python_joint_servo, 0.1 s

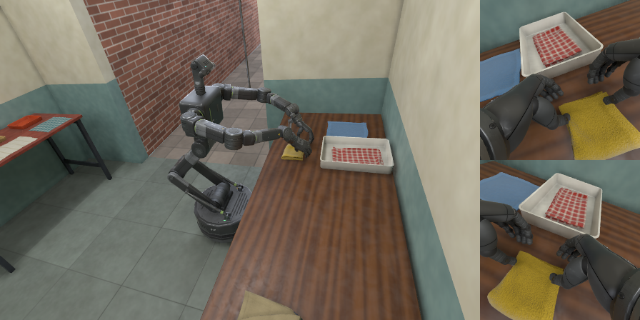R joints 90 23 -100 68 78 -42 61, 652 -50 56, -9 39 -91, 99 0 -10, 42, tips 15 19 124, 21 75 126, 4 75 126, -13 76 121, -28 78 110. L joints 80 23 -82 68 67 -51 57, 652 48 55, -10 -39 -91, -99 0 10, 43, tips 15 -18 124, 21 -76 125, 4 -76 125, -12 -76 122, -28 -78 110. Torso joints 252. Base. Camera 818 -1388 986, -33 75 -58, 94 31 -13
right.servo_j([1.577, 0.409, -1.743, 1.190, 1.356, -0.731, 1.063])
right.gripper.move(0.042)
right.move_thumb(0.015, 0.019, 0.124)
right.move_index(0.021, 0.075, 0.126)
right.move_middle(0.004, 0.075, 0.126)
right.move_ring(-0.013, 0.076, 0.121)
right.move_little(-0.028, 0.078, 0.110)
left.servo_j([1.401, 0.405, -1.424, 1.185, 1.164, -0.894, 0.993])
left.gripper.move(0.043)
left.move_thumb(0.015, -0.018, 0.124)
left.move_index(0.021, -0.076, 0.125)
left.move_middle(0.004, -0.076, 0.125)
left.move_ring(-0.012, -0.076, 0.122)
left.move_little(-0.028, -0.078, 0.110)
torso.move(0.252)
base.move(0.000, 0.000, 0.000)

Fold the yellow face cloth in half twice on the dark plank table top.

right.servo_j([1.601, 0.441, -1.740, 1.247, 1.331, -0.742, 1.095])
right.gripper.move(0.047)
right.move_thumb(0.015, 0.016, 0.124)
right.move_index(0.021, 0.078, 0.126)
right.move_middle(0.004, 0.078, 0.126)
right.move_ring(-0.013, 0.079, 0.121)
right.move_little(-0.028, 0.080, 0.109)
left.servo_j([1.418, 0.445, -1.421, 1.249, 1.152, -0.907, 1.019])
left.gripper.move(0.048)
left.move_thumb(0.015, -0.015, 0.124)
left.move_index(0.021, -0.079, 0.125)
left.move_middle(0.004, -0.079, 0.125)
left.move_ring(-0.012, -0.079, 0.122)
left.move_little(-0.027, -0.081, 0.110)
